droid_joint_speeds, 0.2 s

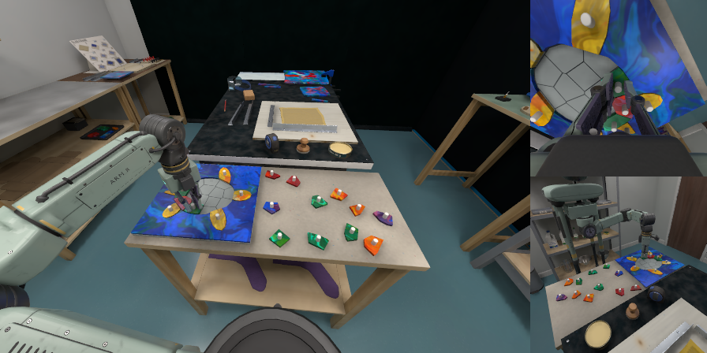R joints -91 99 80 110 -102 -96 112, 599 264 40, 0 0 -100, -74 67 0, 18. Torso joints 619. Base. Camera 239 7 495, 74 6 -67, 9 -100 0

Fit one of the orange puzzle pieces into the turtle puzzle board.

[0.00, 0.00, 0.00, 0.00, 0.00, 0.00, 0.00, 0.83, 0.000, 0.000, 0.000, 0.00]
